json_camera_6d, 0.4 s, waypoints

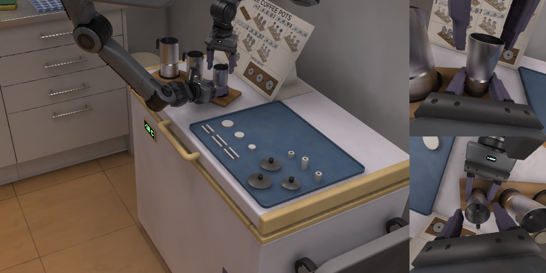R 56 -243 1824, -3 82 57, -93 -22 28, 68. L 51 -178 1865, 69 -19 70, 70 42 -58, 51. Base. Camera 951, 3 -82 -57
{"right": {"position": [0.056, -0.243, 1.824], "rotation": [-0.355, 0.526, -0.773, -0.934, -0.222, 0.279], "gripper": 0.068}, "left": {"position": [0.051, -0.178, 1.865], "rotation": [0.187, -0.887, -0.422, 0.699, 0.422, -0.578], "gripper": 0.051}, "base": [0.000, 0.000, 0.000]}

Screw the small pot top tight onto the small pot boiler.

{"right": {"position": [0.057, -0.258, 1.815], "rotation": [0.366, 0.542, -0.756, -0.930, 0.188, -0.316], "gripper": 0.068}, "left": {"position": [0.052, -0.178, 1.865], "rotation": [0.189, -0.888, -0.419, 0.698, 0.422, -0.578], "gripper": 0.037}, "base": [0.000, 0.000, 0.000]}
